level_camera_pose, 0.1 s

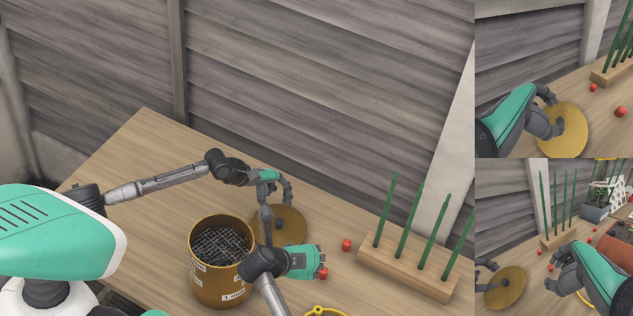R 165 1288 873, 0 79 61, 100 0 0, 30, tips 15 24 124, 21 69 125, 3 69 125, -13 70 122, -27 72 110. L 131 1369 1065, 36 87 -33, -71 3 -71, 42, tips 15 -18 124, 24 -75 125, 6 -75 125, -10 -40 66, -21 -39 59. Camera 1457, 1 74 67, 100 -2 0
R541822468500579561600500500030t500500500i500500500m500500500r500500500l500500500 L533842516536587467429503429042t500500500i500500500m500500500r500500500l500500500

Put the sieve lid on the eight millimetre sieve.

Ri500499500 L533845517536588468428504430044t500501500i500499500m500499501
